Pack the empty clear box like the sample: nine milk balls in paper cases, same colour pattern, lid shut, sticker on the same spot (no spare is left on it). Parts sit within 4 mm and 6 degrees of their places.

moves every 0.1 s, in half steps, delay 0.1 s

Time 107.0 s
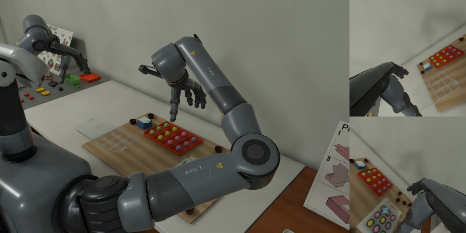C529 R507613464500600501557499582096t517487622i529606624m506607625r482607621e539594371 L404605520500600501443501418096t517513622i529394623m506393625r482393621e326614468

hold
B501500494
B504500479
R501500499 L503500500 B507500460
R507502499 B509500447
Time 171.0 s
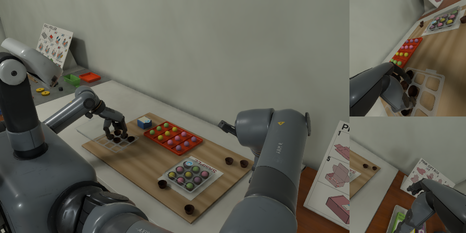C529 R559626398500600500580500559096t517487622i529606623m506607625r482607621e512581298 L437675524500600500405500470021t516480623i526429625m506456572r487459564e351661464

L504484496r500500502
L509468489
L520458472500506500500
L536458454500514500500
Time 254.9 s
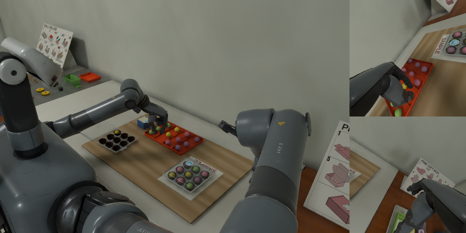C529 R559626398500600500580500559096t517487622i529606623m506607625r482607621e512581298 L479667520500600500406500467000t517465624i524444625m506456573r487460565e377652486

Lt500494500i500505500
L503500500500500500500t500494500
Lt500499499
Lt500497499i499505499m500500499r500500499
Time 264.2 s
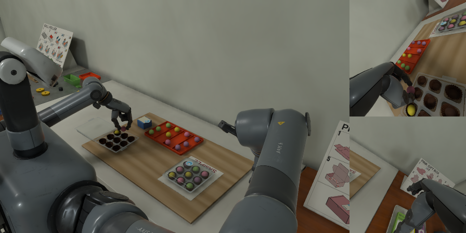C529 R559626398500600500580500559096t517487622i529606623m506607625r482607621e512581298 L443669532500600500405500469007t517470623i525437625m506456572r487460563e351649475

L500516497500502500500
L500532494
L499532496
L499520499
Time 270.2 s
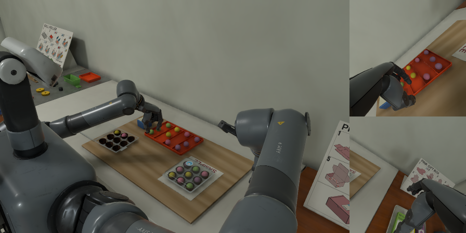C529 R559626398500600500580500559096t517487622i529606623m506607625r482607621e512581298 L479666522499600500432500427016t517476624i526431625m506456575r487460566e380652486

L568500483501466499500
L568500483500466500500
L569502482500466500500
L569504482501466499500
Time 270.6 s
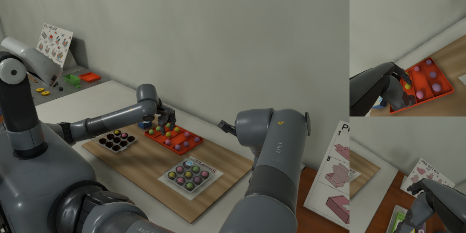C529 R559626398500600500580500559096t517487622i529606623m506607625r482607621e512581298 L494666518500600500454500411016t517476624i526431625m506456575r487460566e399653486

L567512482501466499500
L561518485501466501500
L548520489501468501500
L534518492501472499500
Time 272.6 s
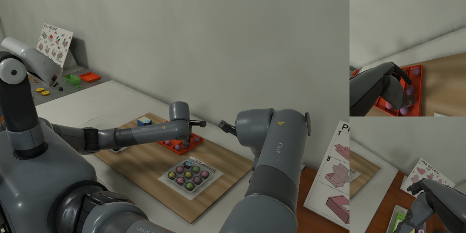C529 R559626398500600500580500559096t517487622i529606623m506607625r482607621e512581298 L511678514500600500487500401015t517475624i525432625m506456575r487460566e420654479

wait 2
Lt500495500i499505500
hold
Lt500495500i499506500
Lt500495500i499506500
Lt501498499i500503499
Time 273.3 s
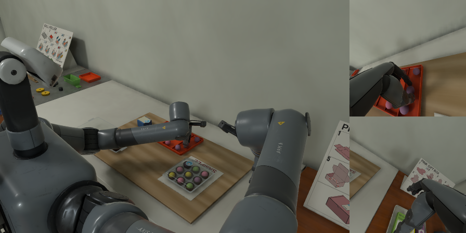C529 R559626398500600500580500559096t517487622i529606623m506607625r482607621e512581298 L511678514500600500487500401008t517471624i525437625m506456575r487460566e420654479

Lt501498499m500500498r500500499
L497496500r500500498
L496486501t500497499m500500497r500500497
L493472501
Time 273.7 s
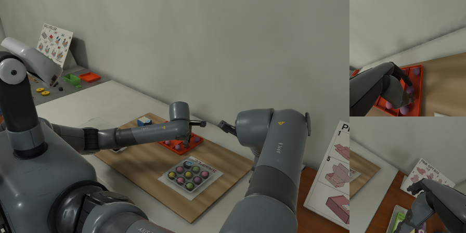C529 R559626398500600500580500559096t517487622i529606623m506607625r482607621e512581298 L510677514500600500487500401008t517471624i525437625m506456573r487460565e419654479

L487460501
L476456504500504500500e482490518
L462460507500512500500
L449470511500522500500
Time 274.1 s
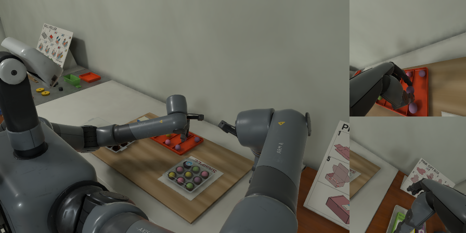C529 R559627398500600500580500559096t517487622i529606623m506607625r482607621e512581298 L505668515500600501483501401008t516471623i525437625m506456571r487460563e415652483

L441484511497530500500
L438494511497534500500
L438498511500534500500
L439498512500534500500
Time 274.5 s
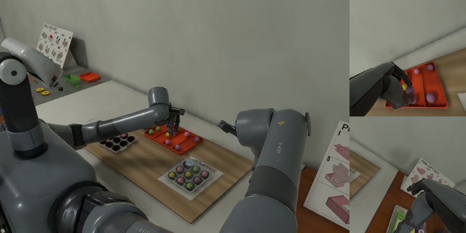C529 R559626398500600500580500559096t517487622i529606623m506607625r482607621e512581298 L493666517500600500463500407008t516471623i525437625m506456571r487460563e398655485

L438500511500534500500
L438500511500534500500
L436500512499534501500
L436500512497534500500
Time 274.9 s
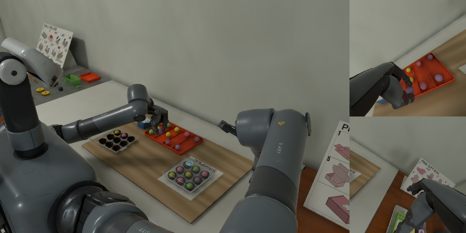C529 R559626398500600500580500559096t517487622i529606623m506607625r482607621e512581298 L480665520500600501440501420008t516471623i525437625m506456571r487460563e380654485

L438500511499534499500e421486488
L438500511500534500500
L438502511500534500500
L438506511499534501500
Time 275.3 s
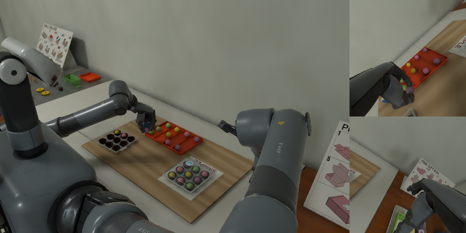C529 R559626398500600500580500559096t517487622i529606623m506607625r482607621e512581298 L466666522500600501421501439008t516471623i525437625m506456571r487460563e364651482

L439512512499534501500
L446516511500532500500
L460516508499530499500
L475510506500524500500
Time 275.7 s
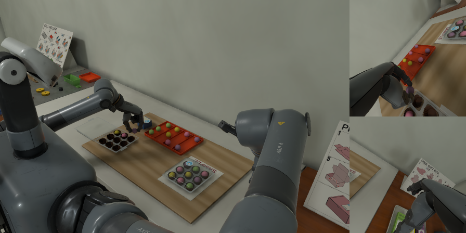C529 R559626398500600500580500559096t517487622i529606623m506607625r482607621e512581298 L454668525500600500408501461008t516471623i525437625m506456571r487460563e354650477

L487506501500514500500
L494504500499506501500
hold
hold
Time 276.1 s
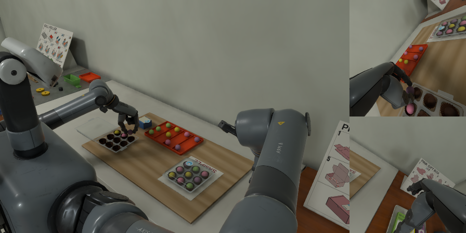C529 R559626398500600500580500559096t517487622i529606623m506607625r482607621e512581298 L451670525500600500405500470008t516471623i525437625m506456571r487460563e353649477

hold
hold
Lt502498500i500503499
hold
hold
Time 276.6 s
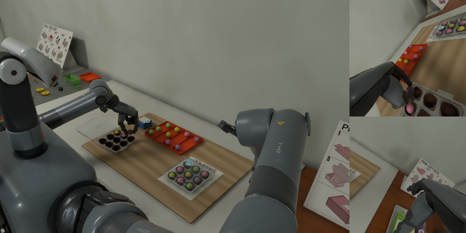C529 R559626398500600500580500559096t517487622i529606623m506607625r482607621e512581298 L451670525500600500405500470008t517471623i525438625m506456571r487460563e353649477

L501514496
L501528493
L501528496
L500518500
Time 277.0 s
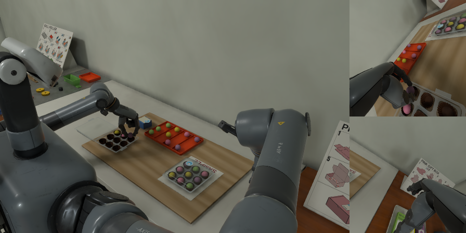C529 R559626398500600500580500559096t517487622i529606623m506607625r482607621e512581298 L451674524500600500405500469008t518471624i525438625m506456571r487460563e353651476

L500510500
hold
Lt499497500i500502500
hold
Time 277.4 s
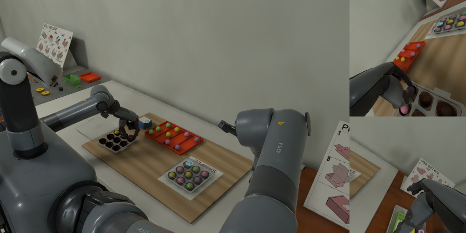C529 R559626398500600500580500559096t517487622i529606623m506607625r482607621e512581298 L451675524500600500405500469008t517471624i525438625m506456571r487460563e353651475

hold
Lt501496499i500504499
Lt501497499i500503499
Lt500499500i500501500
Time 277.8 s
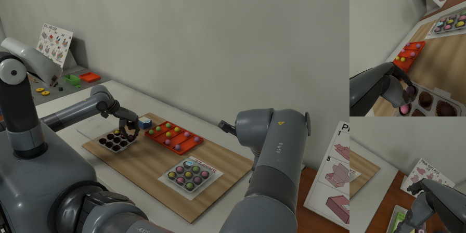C529 R559626398500600500580500559096t517487622i529606623m506607625r482607621e512581298 L451675524500600500405500469007t516470624i525438625m506456571r487460563e353651475

Lt500501500i500499500
Lt500502500i500498500
Lt500502500i500498500
Lt500503500i500497500
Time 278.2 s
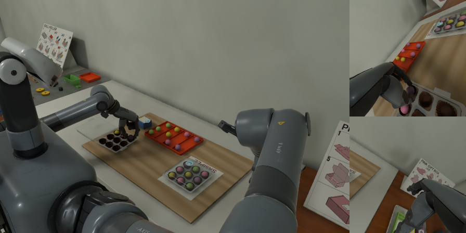C529 R559626398500600500580500559096t517487622i529606623m506607625r482607621e512581298 L451675524500600500405500469010t516472624i525436625m506456571r487460563e353651475

Lt500505500i500495500m500500502r500500501
Lr500500502
Lm500500503r500500503
hold
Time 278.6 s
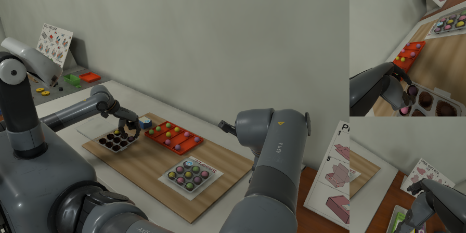C529 R559626398500600500580500559096t517487622i529606623m506607625r482607621e512581298 L451675524500600500405500469017t516477624i525431625m506456573r487460565e353651475

L500496500t501500500
L504484501
L513468501
L534458506500506497500
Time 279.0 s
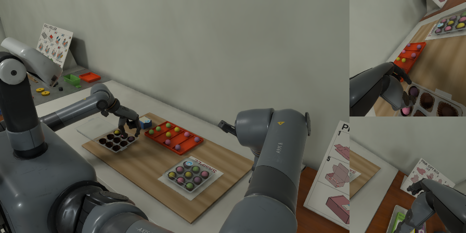C529 R559626398500600500580500559096t517487622i529606623m506607625r482607621e512581298 L453672525500600500405500469017t517477624i526431625m506456575r487460566e354650477

L557458509500512497500
L581472513500516494500
L597488516500518494500
L605498518499520493500
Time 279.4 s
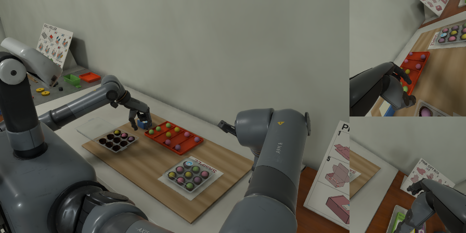C529 R559626398500600500580500559096t517487622i529606623m506607625r482607621e512581298 L469666527503600499402503480017t517477624i526431625m506456575r487460566e369648486

L605500518500520492500
L605500518500520492500
L606502516500522492500
L606510516501522493500
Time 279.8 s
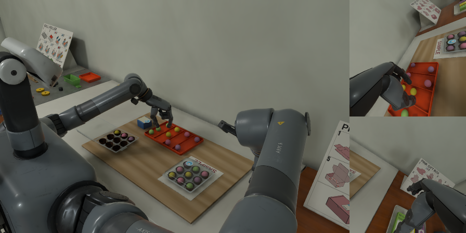C529 R559626398500600500580500559096t517487622i529606623m506607625r482607621e512581298 L492665531508600497400508496017t517477624i526431625m506456575r487460566e390646491

L600516516501520493500
L579522512500518492500
L554524509501516493500
L528518506501510496500
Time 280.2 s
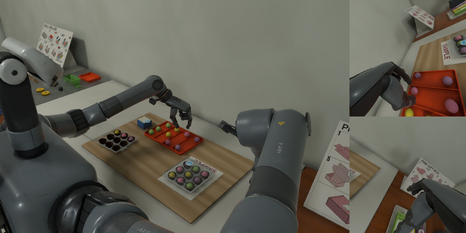C529 R559626398500600500580500559096t517487622i529606623m506607625r482607621e512581298 L511670534512599496401513512017t517477624i526431625m506456575r487460566e409642491

L513510501500506497500
L504504499500502497500
hold
L499500501
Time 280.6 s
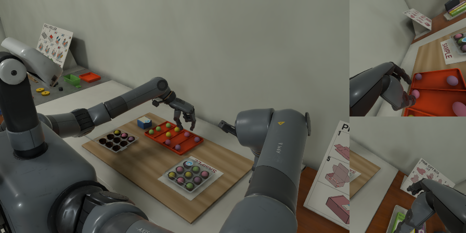C529 R559626398500600500580500559096t517487622i529606623m506607625r482607621e512581298 L512671534513599496402514513017t517477624i526431625m506456575r487460566e411642490

hold
hold
hold
L500520500t500498500i500501500
L500538503
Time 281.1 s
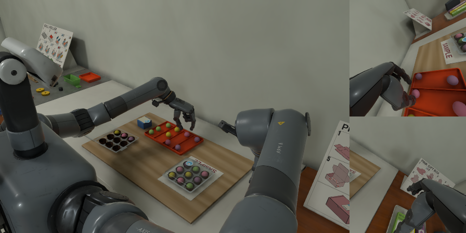C529 R559626398500600500580500559096t517487622i529606623m506607625r482607621e512581298 L512671534514599496402514513017t517477624i526431625m506456575r487460566e411642490

L500536503
L503522500i500501500
L501510499
hold
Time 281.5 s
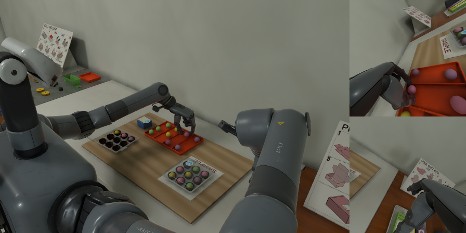C529 R559626398500600500580500559096t517487622i529606623m506607625r482607621e512581298 L512678534513599496402514513014t517475624i525432625m506456575r487460566e412644489

L500500500
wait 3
Lt500494500i500506500
hold
Lt500494500i500506500
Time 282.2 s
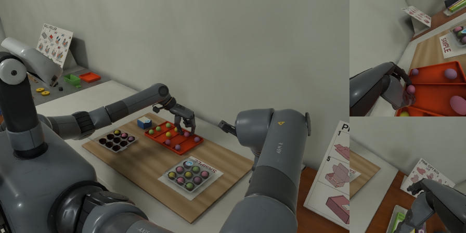C529 R559626398500600500580500559096t517487622i529606623m506607625r482607621e512581298 L512678534514599496402514513011t517472624i525435625m506456575r487460566e412644489

Lt500498499i500503499
Lt500497499i499504499m500500499r500500499
Lm500500498r500500498
L497492500m500500497r500500497
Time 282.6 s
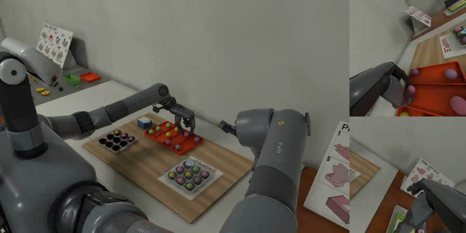C529 R559626398500600500580500559096t517487622i529606623m506607625r482607621e512581298 L512678534514599496402514513009t516471624i525436625m506456574r487460566e412644489

L494476500t501497499
L483458500500498500500
L465444498500494503500
L438448497500490503500
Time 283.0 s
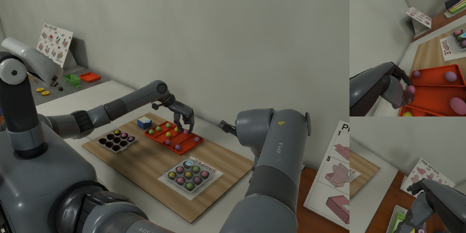C529 R559627398500600500580500559096t517487622i529606623m506607625r482607621e512581298 L509671534513599496402514512008t516471623i525437625m506456572r487460563e407643491

L414468495500488503500
L397488495500486506500
L393496494500486506500
L393498494500486506500
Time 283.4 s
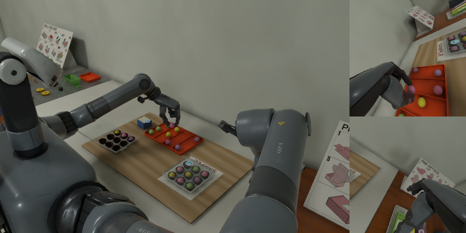C529 R559626398500600500580500559096t517487622i529606623m506607625r482607621e512581298 L490665533510599498401511502009t516471623i525437625m506456572r487460563e386646491

L393500494499486507500
L391500492497484506500
L390500494499484504500
L391500495500486506500
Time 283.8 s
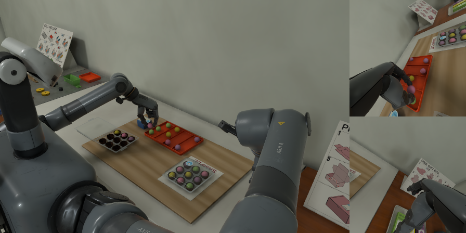C529 R559626398500600500580500559096t517487622i529606623m506607625r482607621e512581298 L466665532507600499401507490009t517471623i525437625m506456572r487460563e365647485

L391500495499486507500
L393504494499484507500
L393508494500484506500
L404512497500486506500
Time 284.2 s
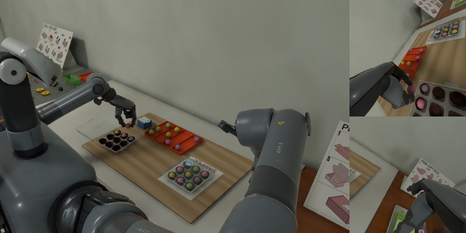C529 R559626398500600500580500559096t517487622i529606623m506607625r482607621e512581298 L443666531503600500402503479009t517471623i525437625m506456572r487460563e347646475

L428518498500488506500
L455518500499490504500
L477512500
L490506499499496501500
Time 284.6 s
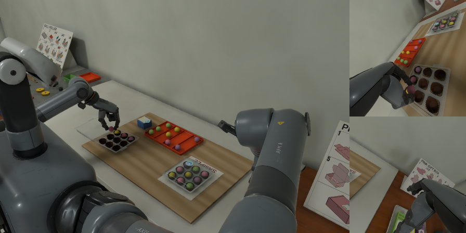C529 R559626398500600500580500559096t517487622i529606623m506607625r482607621e512581298 L429669530501600500404501471009t516471623i525437625m506456572r487460563e341647468

hold
hold
hold
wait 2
L500516500
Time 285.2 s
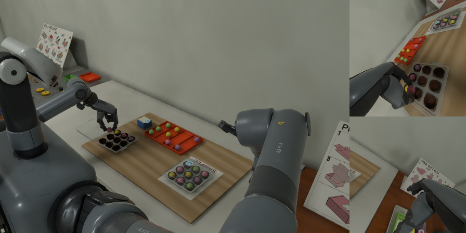C529 R559626398500600500580500559096t517487622i529606623m506607625r482607621e512581298 L428669530500600500405500470009t517471623i525437625m506456572r487460563e341647468

L500530500
L499530499
L499520499
L500508500
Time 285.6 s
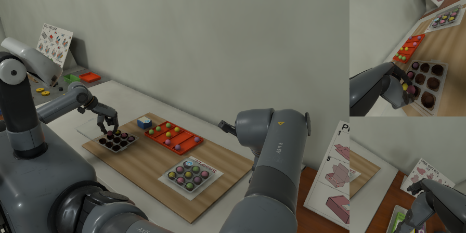C529 R559626398500600500580500559096t517487622i529606623m506607625r482607621e512581298 L428675530500600500405500470009t516471623i525437625m506456572r487460563e340648466

hold
L500500500
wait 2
Lt501499500i500502499
Lt500499500i500501500
Lt500501500i500499500
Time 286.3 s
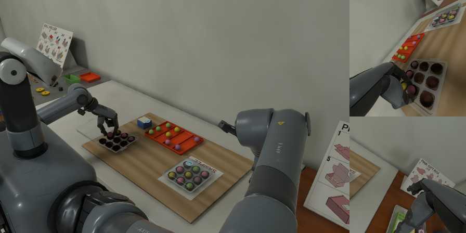C529 R559626398500600500580500559096t517487622i529606623m506607625r482607621e512581298 L428675530500600500405500470009t517472624i525437625m506456572r487460563e340648466

Lt500502500i500498500
Lt500503500i500497500
Lt500503500i500497500
Lt500503500i500495500m500500502r500500502
